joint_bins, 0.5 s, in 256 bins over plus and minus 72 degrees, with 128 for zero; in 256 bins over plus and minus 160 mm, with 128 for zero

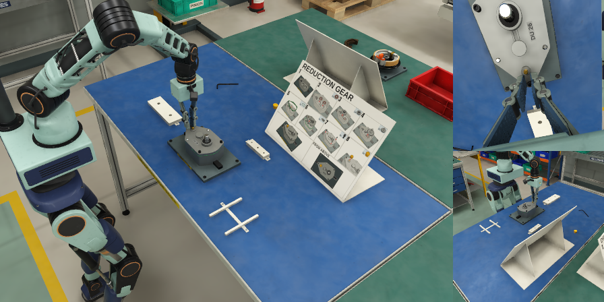R joints 55 45 57 116 -52 49 -57, 454 -73 92, 0 0 -100, -100 -1 0, 12. Torso joints 423. Base. Camera -128 -1152 1057, 42 61 -67, 82 -57 -1

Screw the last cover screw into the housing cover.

124 127 128 130 129 127 133 21 128 128 128 128
